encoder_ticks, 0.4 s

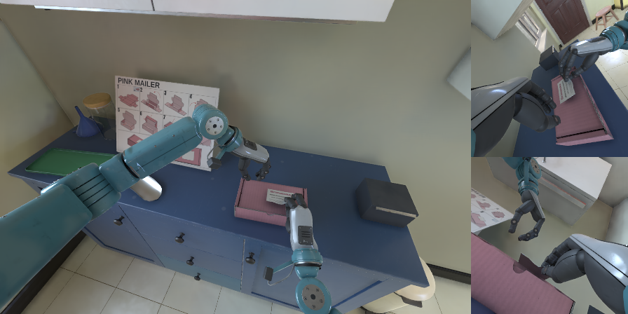R joints -1 13 -36 105 77 31 -69, 484 -79 881, 87 17 -46, 47 -2 88, 0, tips 15 44 123, 21 53 125, 4 53 124. L joints 64 22 -56 86 71 -69 -22, 529 28 921, 1 -3 -100, -31 95 -3, 15, tips 15 -32 124, 21 -61 125, 4 -62 126. Torso joints 302. Base. Head 10 44. Camera 151 15 1361, 71 13 -69, 18 -98 0
2033,2195,1644,3243,2925,2403,1262,0,15,44,123,21,53,125,4,53,124,2777,2299,1411,3031,2854,1262,1797,15,15,-32,124,21,-61,125,4,-62,126,302,0,0,2048,2163,2548

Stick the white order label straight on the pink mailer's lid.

2033,2192,1644,3243,2928,2402,1260,1,20,77,103,19,25,109,5,41,117,2774,2254,1391,3015,2819,1275,1823,15,15,-32,124,21,-61,125,4,-62,126,302,0,0,2048,2163,2548
